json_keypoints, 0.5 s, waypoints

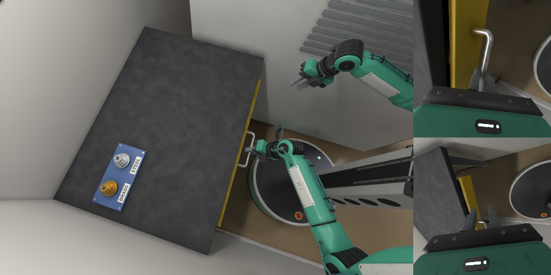R 359 -165 917, 34 6 -94, -93 -15 -35, 26. L 401 114 743, 55 9 -83, -82 -14 -55, 12. Base. Camera 479 386 1606, 13 -26 -96, -89 -46 0
{"right": {"points": [317.7, -172.2, 1029.5, 380.2, -161.7, 925.0, 337.3, -168.5, 908.9]}, "left": {"points": [335.4, 103.7, 843.0, 387.9, 112.0, 734.3, 414.0, 116.4, 751.9]}, "base": [0.0, 0.0, 0.000]}

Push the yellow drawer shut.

{"right": {"points": [318.0, -172.3, 1029.5, 380.4, -161.7, 925.0, 337.5, -168.6, 908.9]}, "left": {"points": [362.6, 107.0, 841.8, 420.7, 115.6, 736.7, 437.1, 118.2, 747.8]}, "base": [-0.3, 0.0, 0.000]}
